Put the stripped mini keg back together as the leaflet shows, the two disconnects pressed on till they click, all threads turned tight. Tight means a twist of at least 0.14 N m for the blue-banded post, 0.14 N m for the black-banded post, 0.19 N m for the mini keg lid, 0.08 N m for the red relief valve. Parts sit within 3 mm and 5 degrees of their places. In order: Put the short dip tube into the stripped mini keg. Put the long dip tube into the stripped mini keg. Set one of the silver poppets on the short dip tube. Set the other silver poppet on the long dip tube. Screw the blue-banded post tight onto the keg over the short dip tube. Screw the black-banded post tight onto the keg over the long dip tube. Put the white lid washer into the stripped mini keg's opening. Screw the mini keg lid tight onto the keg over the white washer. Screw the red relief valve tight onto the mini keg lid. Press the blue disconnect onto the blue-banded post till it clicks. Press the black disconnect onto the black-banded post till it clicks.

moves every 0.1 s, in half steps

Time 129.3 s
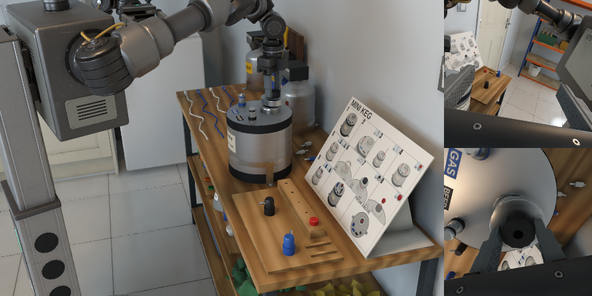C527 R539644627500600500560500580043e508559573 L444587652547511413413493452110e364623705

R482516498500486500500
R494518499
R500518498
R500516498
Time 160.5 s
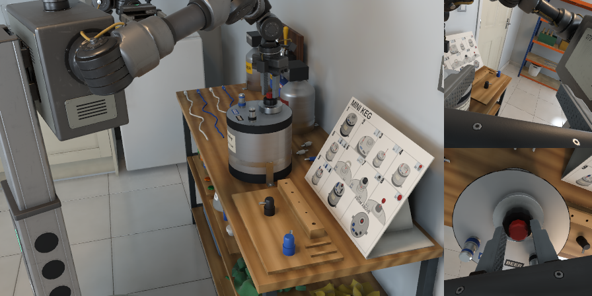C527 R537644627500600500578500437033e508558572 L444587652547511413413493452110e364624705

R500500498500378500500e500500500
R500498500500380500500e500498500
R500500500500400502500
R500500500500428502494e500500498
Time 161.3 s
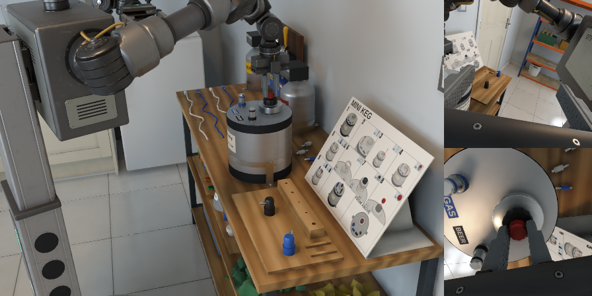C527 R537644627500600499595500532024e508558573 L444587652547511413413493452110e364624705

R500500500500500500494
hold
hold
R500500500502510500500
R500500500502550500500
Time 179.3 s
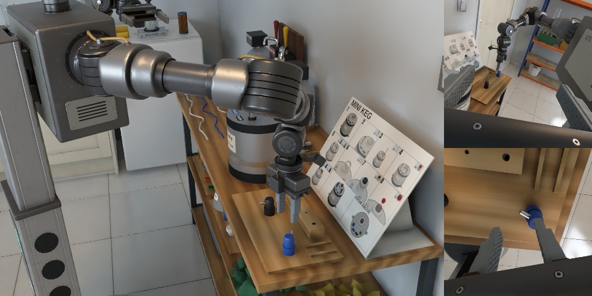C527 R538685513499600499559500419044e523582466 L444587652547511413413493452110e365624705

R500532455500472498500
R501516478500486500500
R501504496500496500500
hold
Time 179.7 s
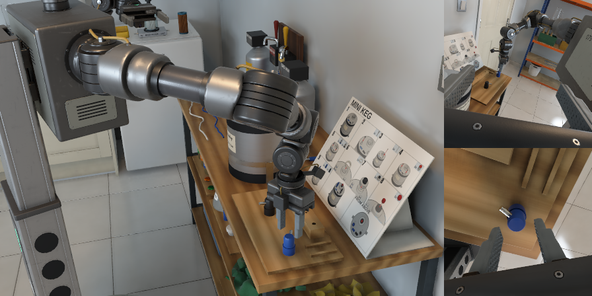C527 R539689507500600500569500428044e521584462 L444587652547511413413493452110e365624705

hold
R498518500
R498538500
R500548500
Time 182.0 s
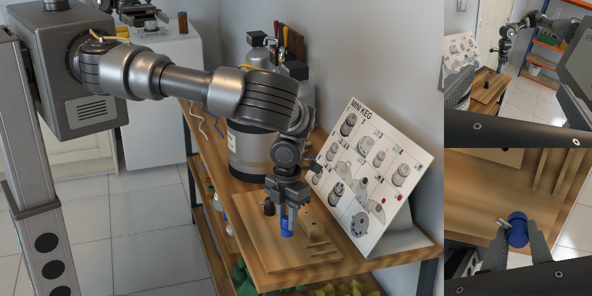C527 R537686513500600500564500423025e522584464 L444587652547511413413493452110e365624705

R484408574498520500500e525454542
R482410582500522502500e525454553
R481416588500524502500
R480422592500526502500
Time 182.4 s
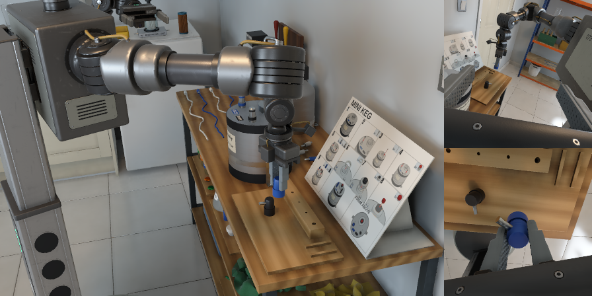C527 R533667531500600500551500414025e527575474 L444587652547511413413493452110e365624705

R479428596500528500500e525448583
R478432600500528500500e521434593
R478436602500528502500e513428599
R477438604500530502500e506434604
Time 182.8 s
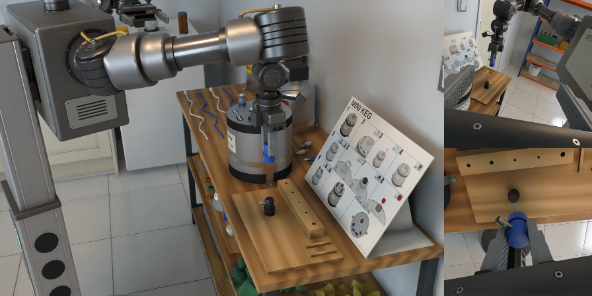C527 R529653552500600500532500405025e532562493 L444587652547511413413493452110e365624705

R479442606500530500500e500446604
R477448605500530500500
R476452609500530500500e487456606
R476456609500528500500e478454608
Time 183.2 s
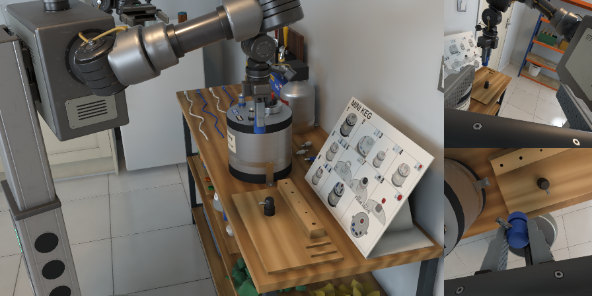C527 R524642574500600499510499401025e531552515 L444587652547511413413493452110e365624705

R475458613500528500500e472460607
R475464613502526500500
R474466617502526498500
R476474618500524498500
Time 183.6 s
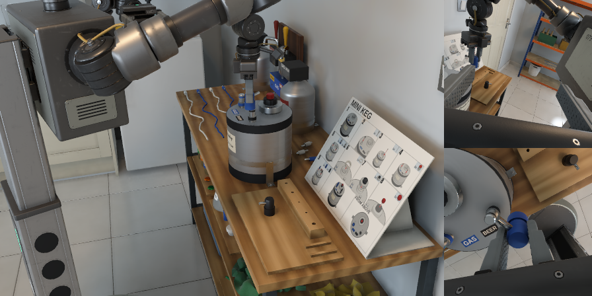C527 R519635599500600500491500400025e524546538 L444587652547511413413493452110e365624705

R475480615500522500500e445482609
R474488617500520500500e437486609
R476492620502518498500e436502607
R475504611502516500500e437520601
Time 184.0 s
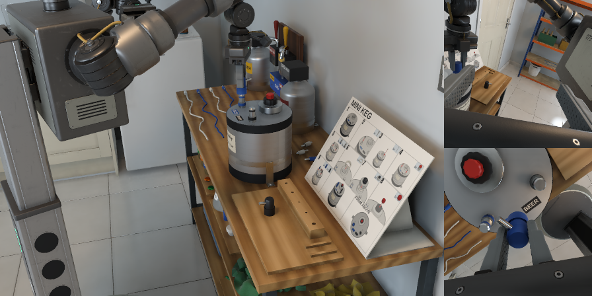C527 R514632620500600499479499402025e512545561 L444587652547511413413493452110e365624705

R479510596502512500500
R486510571500508498500
R492508547500504498500
R495504521
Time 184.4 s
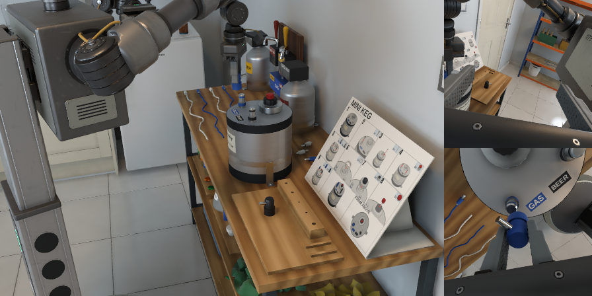C527 R511634637500600499472499404025e501549577 L444587652547511413413493452110e365624705

hold
hold
hold
hold
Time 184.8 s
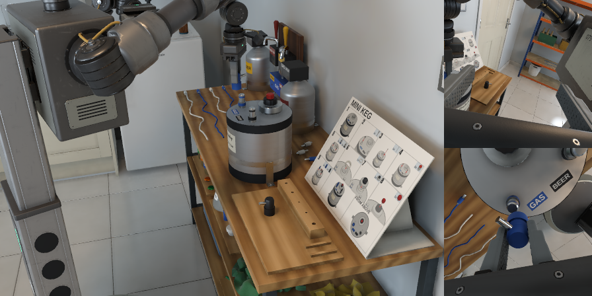C527 R511634637500600500472500404025e500550577 L444587652547511413413493452110e365624705

hold
R512510501
R524520501
R522524501
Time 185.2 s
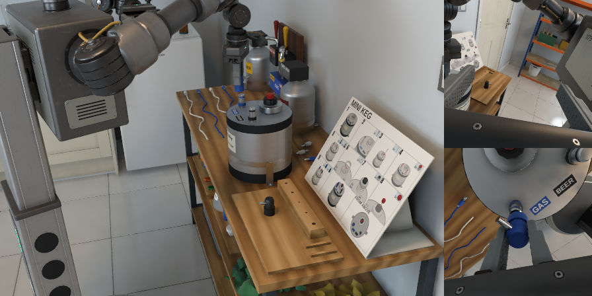C527 R514637637500600500472500404025e500552578 L444587652547511413413493452110e365624705

R514524501
R504524501
R500524500
R498526498
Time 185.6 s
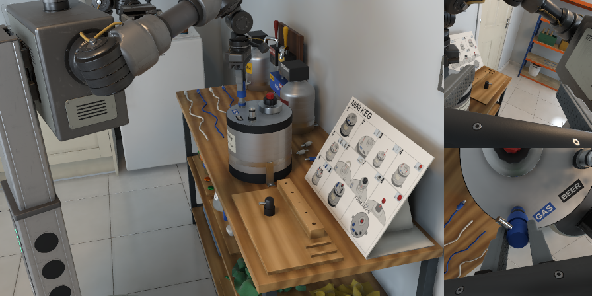C527 R515642638500600500472500404025e501555579 L444587652547511413413493452110e365624705

R500526500
R502516500
hold
R500500500
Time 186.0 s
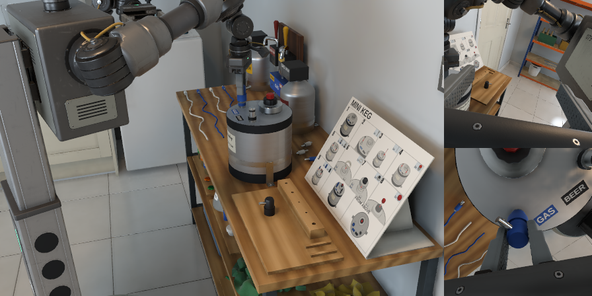C527 R515645638500600500472500404025e502558579 L444587652547511413413493452110e365624705

hold
R500502500
R500510500
R500520500
R500530500
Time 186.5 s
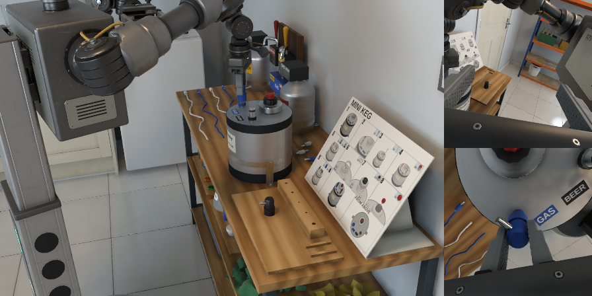C527 R515645638500600500472500404025e502558579 L444587652547511413413493452110e365624705

R500536500
R500538500
R500536500
R500526500
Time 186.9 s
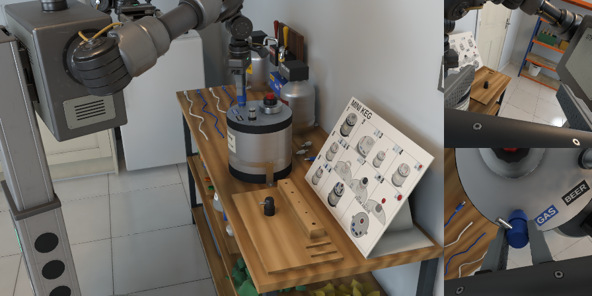C527 R515645637501600501472501404025e502558579 L443587651547511413413494452110e365624705

R500516500
R500506500
R500496500
R500494500500500500500
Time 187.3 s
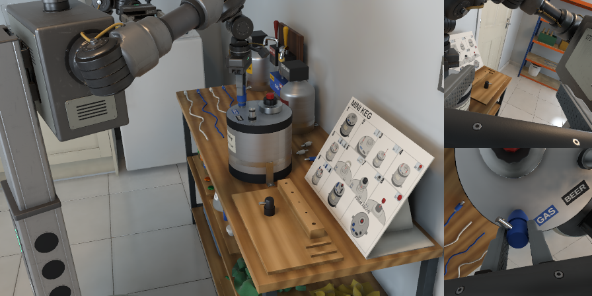C527 R515645638500600500472500404025e502558579 L444587652547511413413493452110e365624705

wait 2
R500496500
R500498500
hold
R500498500500500500520
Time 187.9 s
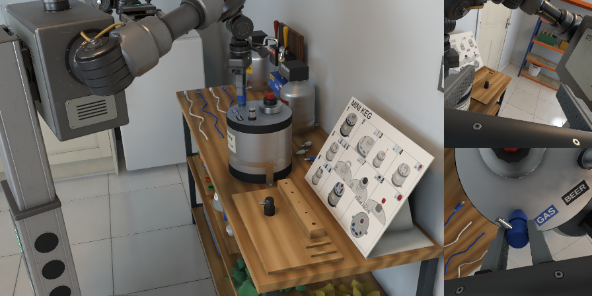C527 R515645638500600500472500404025e502558579 L444587652547511413413493452110e365624705

hold
hold
hold
hold
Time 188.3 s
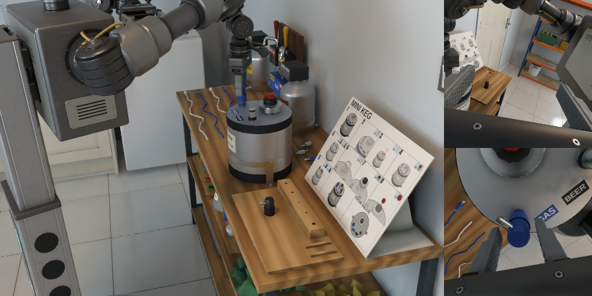C527 R515645638500600500472500404045e502558579 L444587652547511413413493452110e365624705

R500484498
R501466496
R501446486
R503438468500498500500
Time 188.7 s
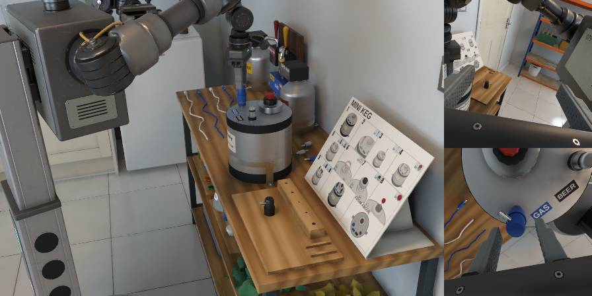C527 R515637636500600500472500404045e502553577 L444587652547511413413493452110e365624705

R509444432500496500500
R514460399500494500500e563450401
R517488379500492502500e568462386
R516514372500492502500
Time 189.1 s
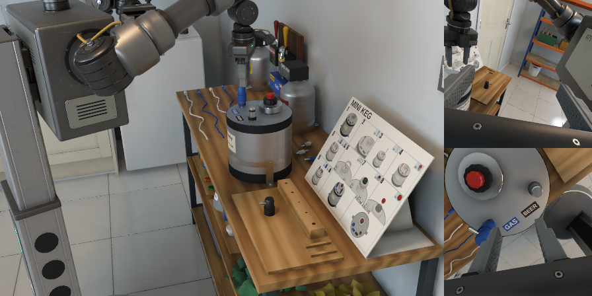C527 R518631615500600500477500403045e513543559 L444587652547511413413493452110e365624705

R515538376500490502500
R513552384500488500500
R513566392498488500500
R517572397498490502500
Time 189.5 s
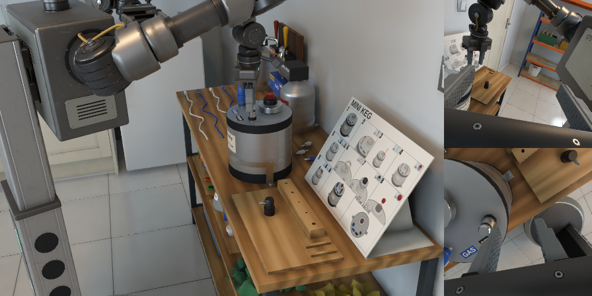C527 R521642591500600500485500401045e525547537 L444587652547511413413493452110e365624705

R518580401500490502500
R517586405500490500500e528546430
R516592409500490500500e525556434
R517594416500490500500e520560439
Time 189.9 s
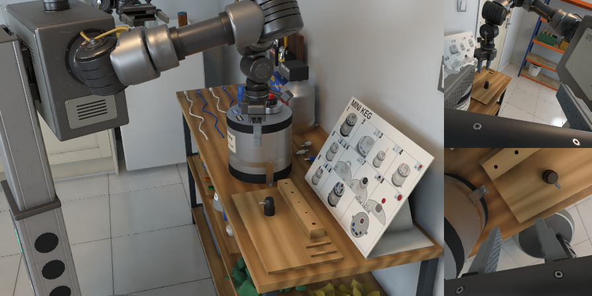C527 R524658574500600500491500400045e532558522 L444587652547511413413493452110e365624705

R520598420500492500500e518574438
R519602424500492500500e514586436
R519596433500494500500e508580446
R515590440500494500500e503578451
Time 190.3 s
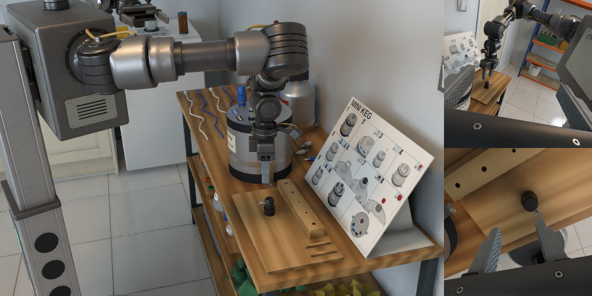C527 R528681556499600500497500400045e535574509 L444587652547511413413493452110e365624705

R511566457e498564461
R506544473500498498500e497544475
R505520489e498520489
Re499510496
